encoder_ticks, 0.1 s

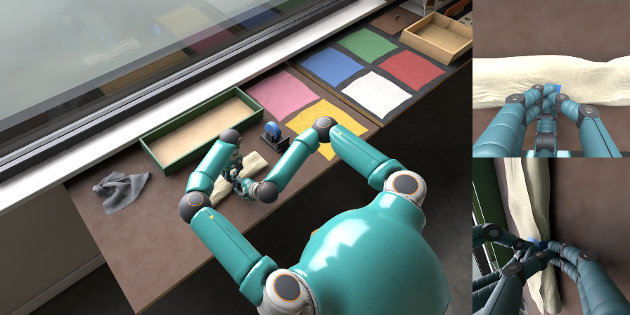R joints 110 33 -91 111 -143 87 109, 537 25 24, 69 1 -72, -72 -1 -69, 0, tips 0 -3 144, 12 3 146, -12 4 145. L joints 115 36 -82 73 -86 82 -28, 579 20 42, -1 -1 -100, 1 -100 1, 0, tips 0 2 144, 12 -1 145, -12 -2 146. Torso joints 369. Base. Camera -11 424 1119, 49 -35 -80, -60 -80 -2
3300,2429,1013,3308,424,3040,3291,0,0,-3,144,12,3,146,-12,4,145,3355,2457,1110,2874,1071,2985,1726,0,0,2,144,12,-1,145,-12,-2,146,369,0,0,2048

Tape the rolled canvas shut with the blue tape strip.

3300,2427,1016,3332,425,3062,3304,0,0,4,141,12,-4,143,-12,-1,143,3354,2457,1110,2874,1070,2984,1726,0,0,-4,141,12,3,143,-12,4,143,369,0,0,2048
